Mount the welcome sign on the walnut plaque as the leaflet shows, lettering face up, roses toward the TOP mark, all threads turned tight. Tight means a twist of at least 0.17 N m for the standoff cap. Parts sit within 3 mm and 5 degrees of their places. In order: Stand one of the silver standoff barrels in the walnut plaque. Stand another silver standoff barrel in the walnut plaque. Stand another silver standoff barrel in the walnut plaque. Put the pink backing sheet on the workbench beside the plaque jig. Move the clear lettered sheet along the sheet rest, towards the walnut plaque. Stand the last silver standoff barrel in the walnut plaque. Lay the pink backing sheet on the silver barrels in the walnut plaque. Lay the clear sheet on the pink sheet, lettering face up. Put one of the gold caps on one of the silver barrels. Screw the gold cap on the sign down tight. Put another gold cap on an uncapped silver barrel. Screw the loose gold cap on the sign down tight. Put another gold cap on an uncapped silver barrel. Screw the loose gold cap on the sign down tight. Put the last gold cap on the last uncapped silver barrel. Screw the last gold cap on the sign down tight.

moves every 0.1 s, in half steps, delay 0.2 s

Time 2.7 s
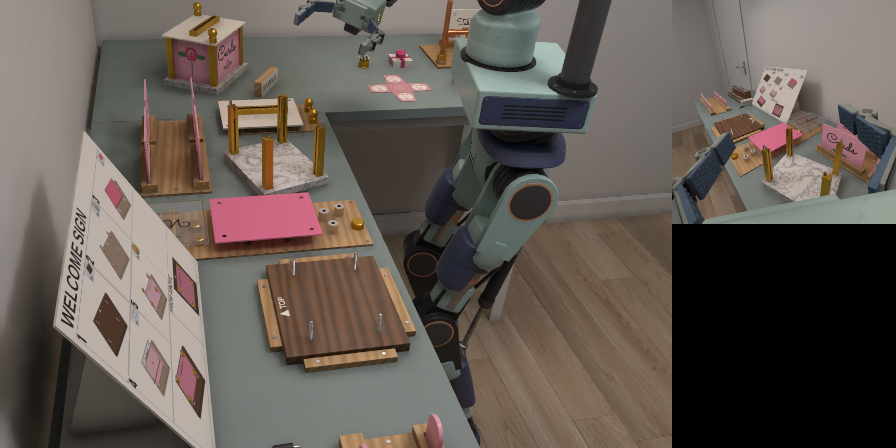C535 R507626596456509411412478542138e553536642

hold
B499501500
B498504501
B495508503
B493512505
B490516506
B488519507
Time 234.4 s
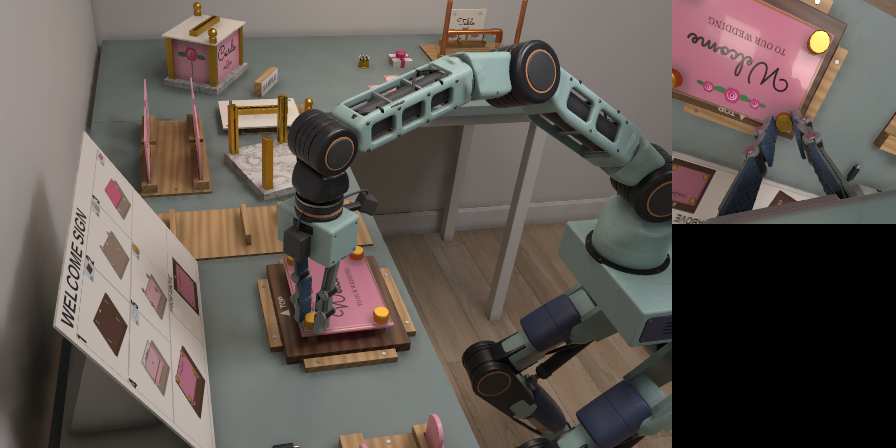C535 R504676442499600499575500434024e576602493

R503498503500622500500
R503498503500622500500
R503498505500622500500e509492488
R503498505502622500500
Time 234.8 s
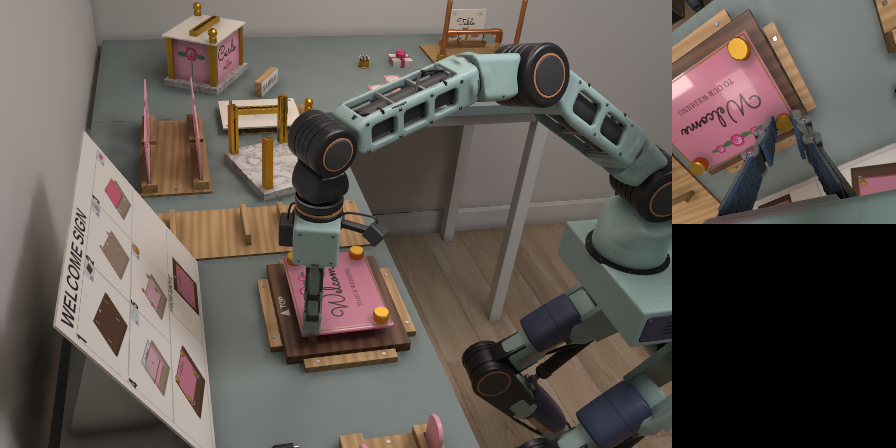C535 R504676442500600500495500400023e578600489

R503498505502624500500
R503498505502624500500
R503498505502624500500
R503498505502622500500e509496488
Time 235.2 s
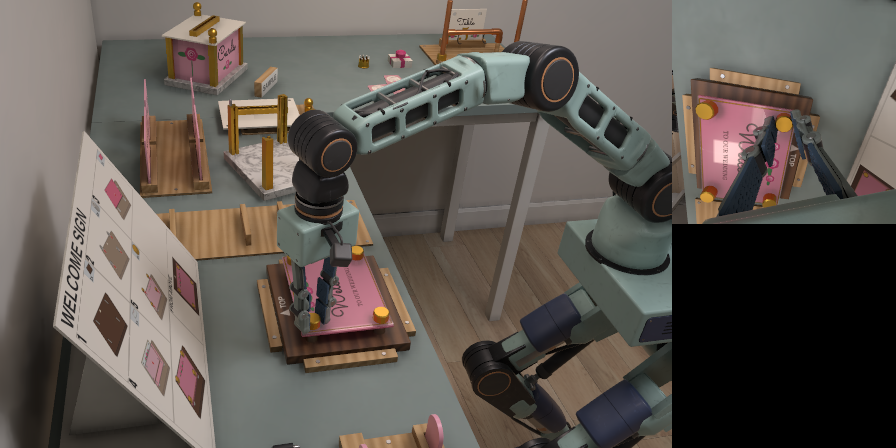C535 R504676442500600499419500441023e580598486

R503498505502612500500
R503498505502572500500
R503496505502528500500
hold
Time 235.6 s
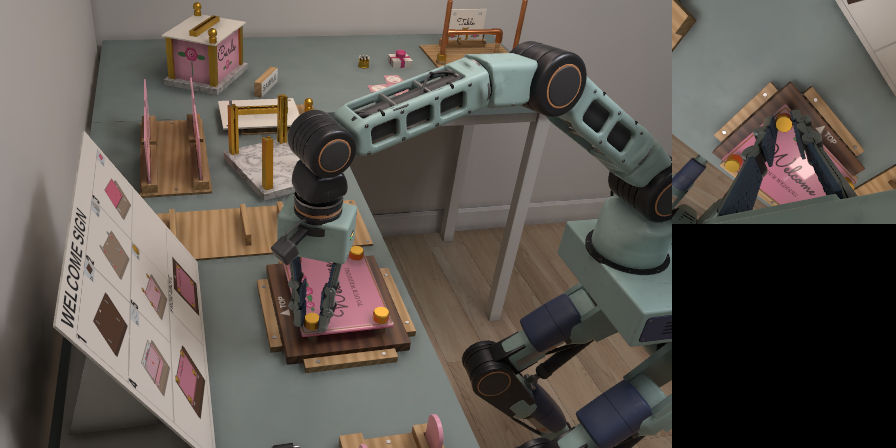C535 R504676442500600499406500535023e582598482

hold
R503496505502502500510
R503496505502502500508
hold
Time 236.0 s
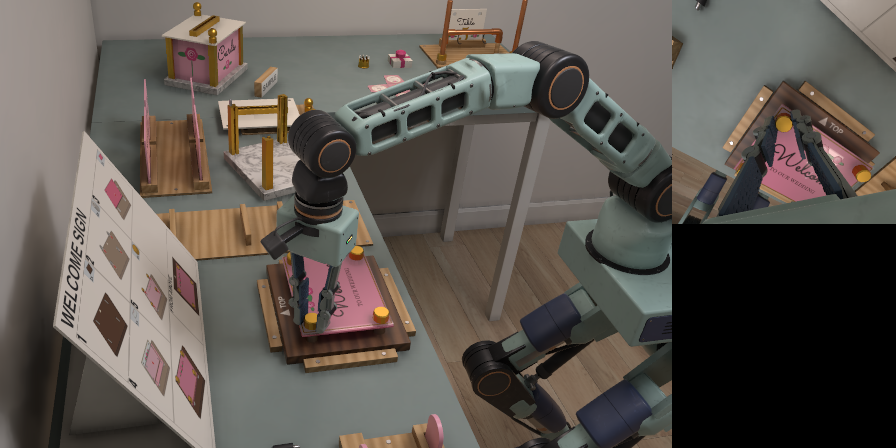C535 R504676442500600500411500546023e582598482

hold
R500502500500474500500
R500502500500426498500
R500500500500390498500
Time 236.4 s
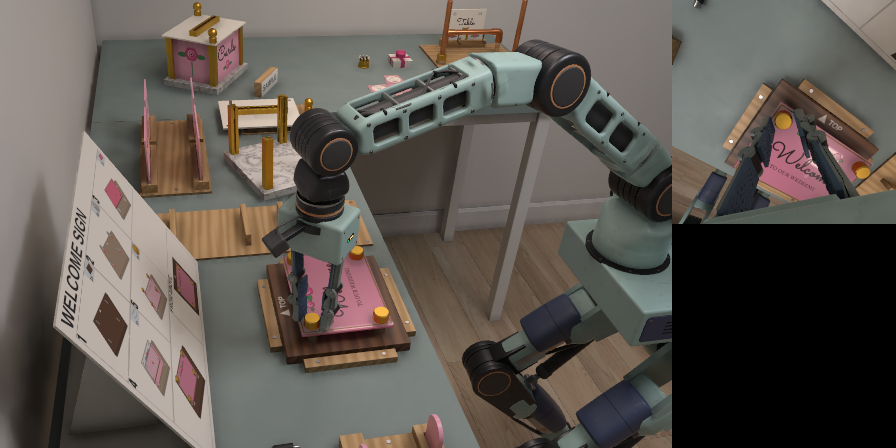C535 R504675443500600500412500547031e582597482

R500500500498380498500
R500500500498382500500
R500500500500382500500
R500500498500380498500e488510520
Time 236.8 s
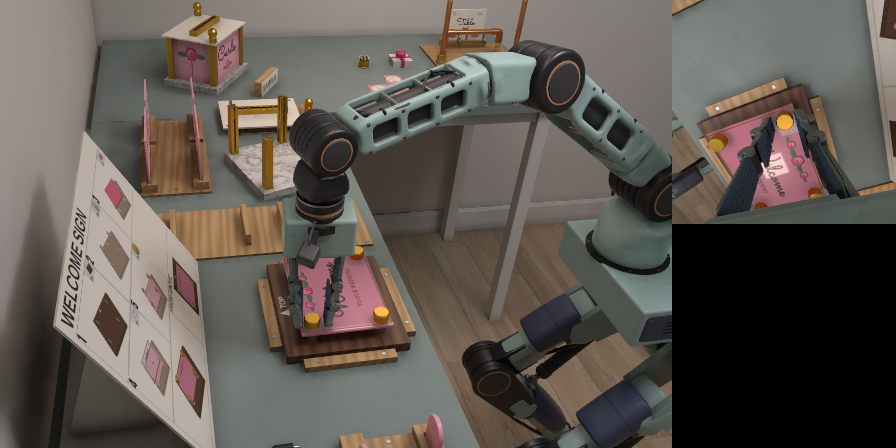C535 R504675443500600500402500478031e581598485

R500500500500380498500
R498502502500380498500
R500500500500380500500
R500500500500378500500
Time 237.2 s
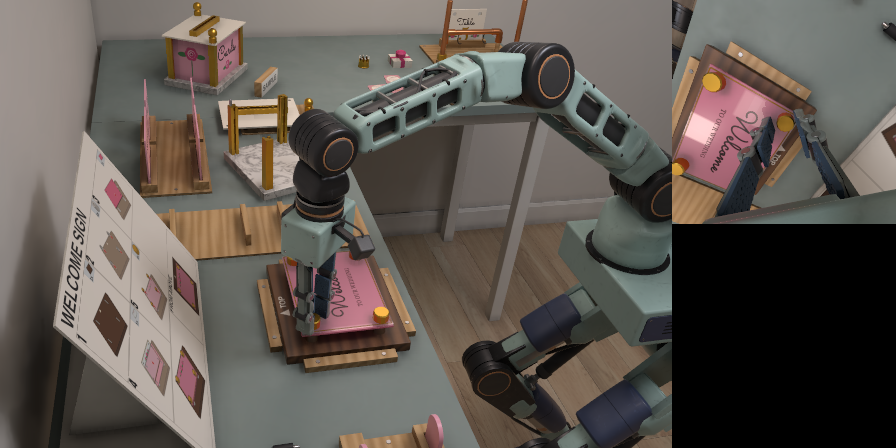C535 R504675442500600500447500415031e579599489

R502500500500380498500
R500500500500380498500e486514517
R500500500500378498500
R500500500500380500500
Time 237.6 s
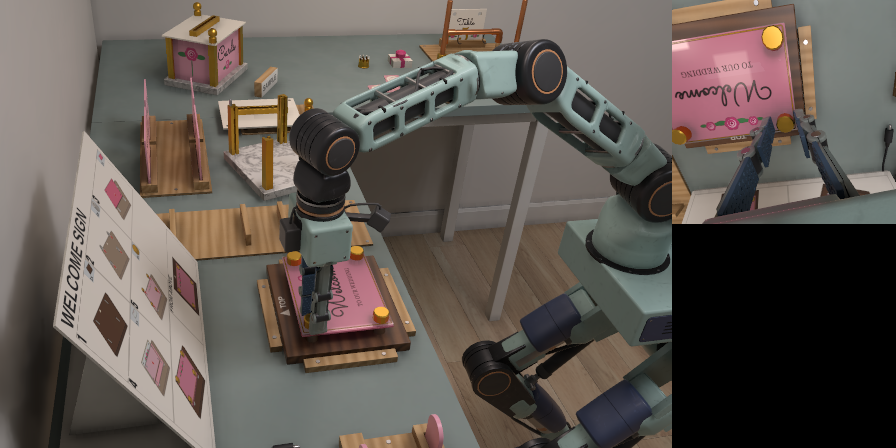C535 R504675443500600500542500409031e577600492

R500500498500380498500
R500502500500382498500
R500500498500380498500e490514516
R500500500500380500500
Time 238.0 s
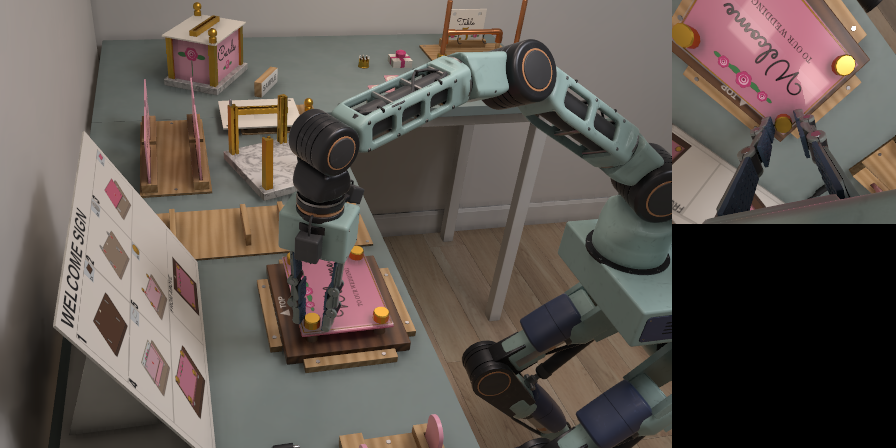C535 R504675443500600500597500477031e574603495

R500502500500380500500
R500500500500380498500
R500500500500380498500
R500500500500380498500e489518514
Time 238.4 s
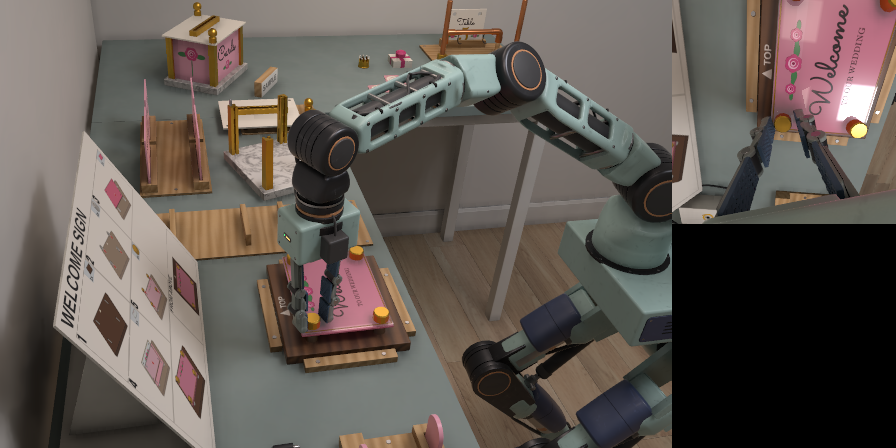C535 R504675443500600500578500563031e572605498

R500500500500382500500
R500500500498408500481
R500500498500456500500
R500500500500488500500
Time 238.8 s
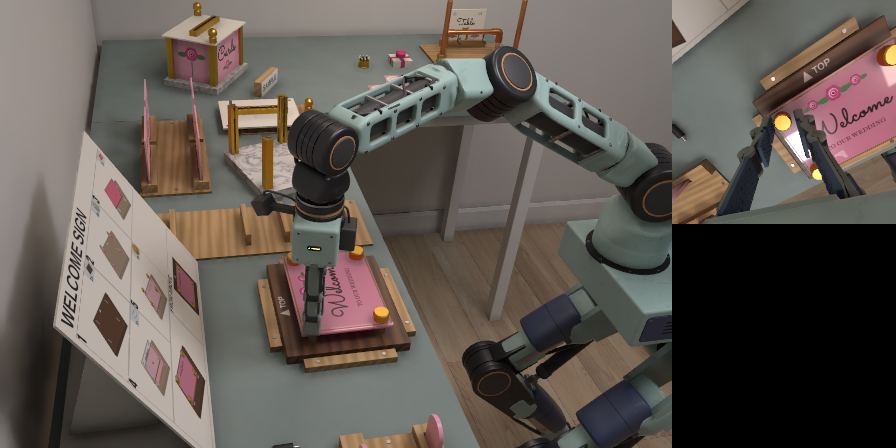C535 R504675443500600500500500600031e570609500

hold
hold
hold
R500500502500528500500
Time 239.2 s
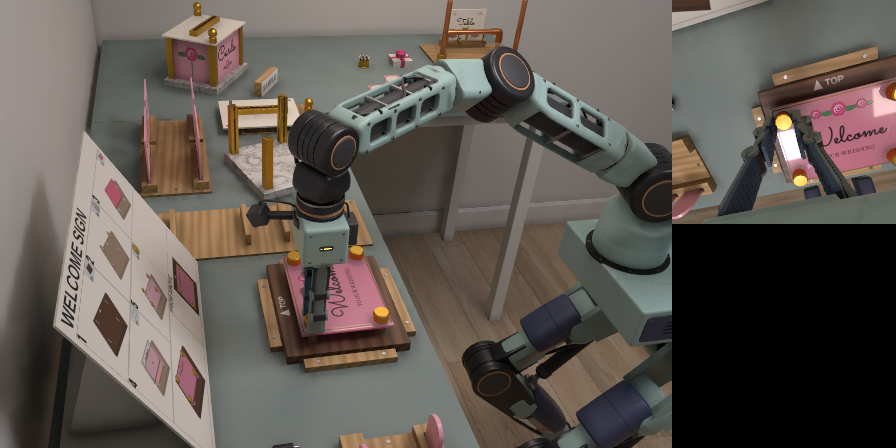C535 R504675442500600500479500598024e570609501

R500500502500576500500
R500500502500610500500
R500500502500620500500
R499500504502622500500e508490491
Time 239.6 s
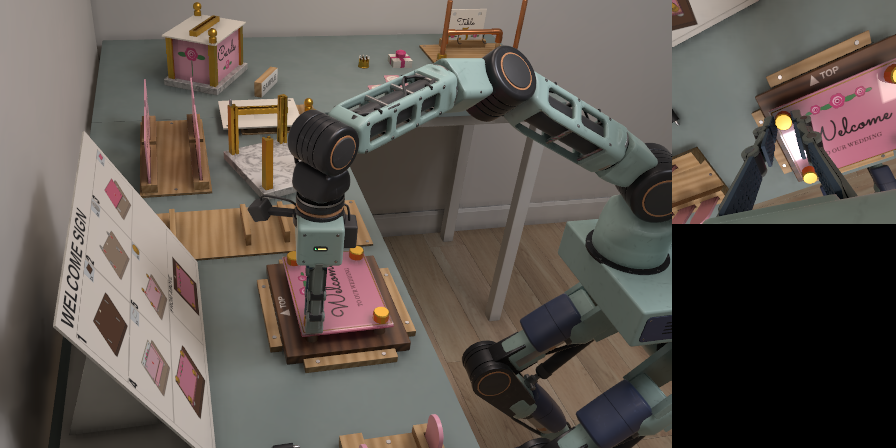C535 R504675442500600500504500600024e570608500

R499500504502622500500
R501500504502620500500
R501500506502624500500
R501500506502622500500
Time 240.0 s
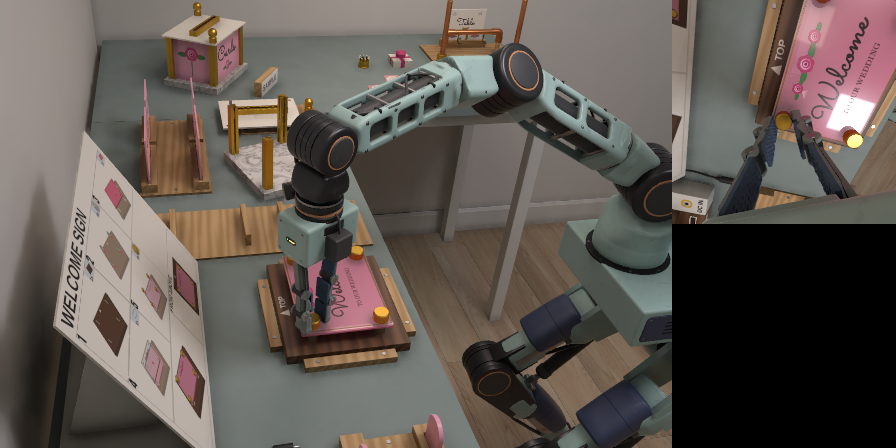C535 R504675442500600499580500560024e572606498

R503500507502622500500
R503500507502622500500e508490490
R505500507502620498500
R505500507502622498500
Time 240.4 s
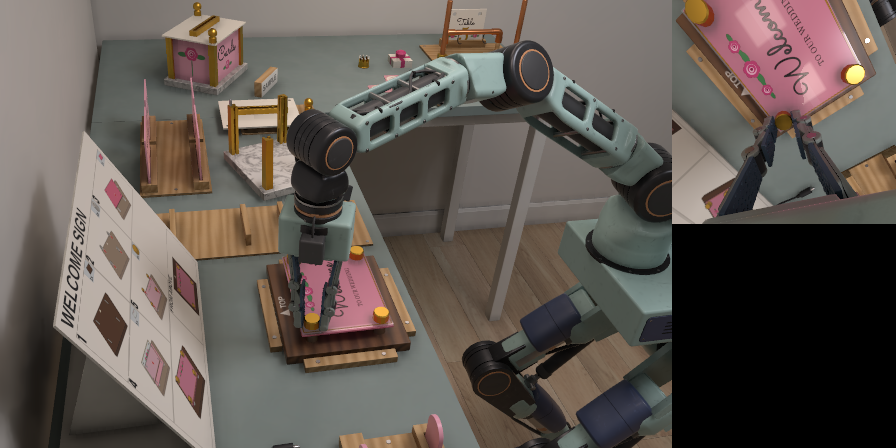C535 R504675442500600499596500473024e575603495

R505500505502624498500
R505500505502622498500
R505500505502620498500
R505498503502622500500e509492488
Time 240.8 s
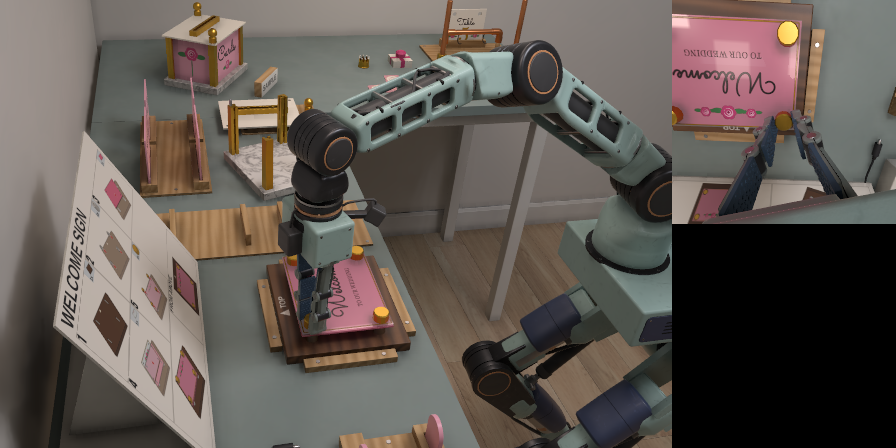C535 R504675442499600499539499408024e577601492

R505498503502622500500
R505498503500622500500
R505498503500622500500
R506498501500624500500
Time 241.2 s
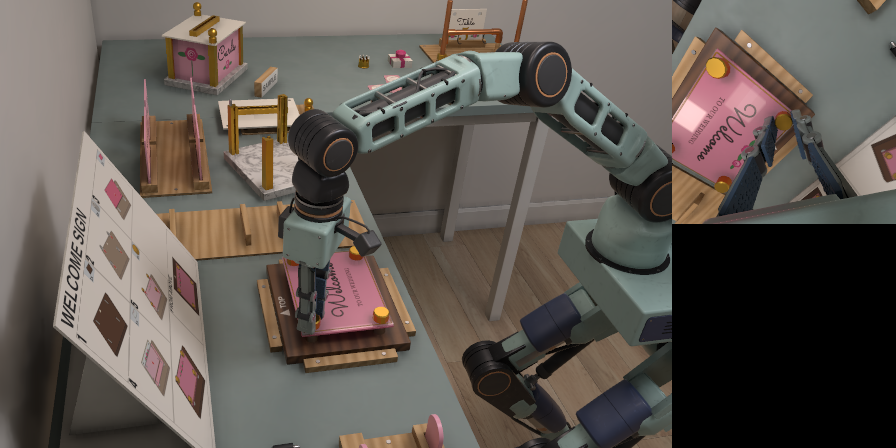C535 R504676442499600500452499412024e579599489

R506498501500622500500
R504498501500622500500
R504498501500620500500
R504498501502596500500
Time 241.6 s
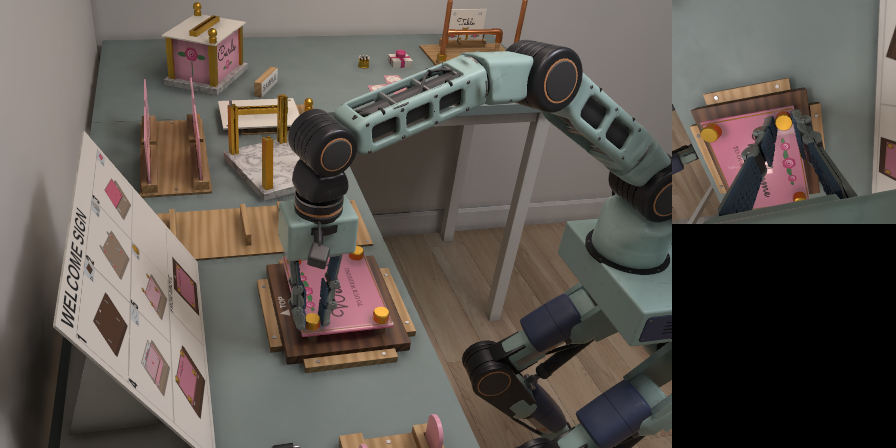C535 R504676442500600500401500483024e581598485

R502498500502546500500
hold
hold
R502498500500502500510
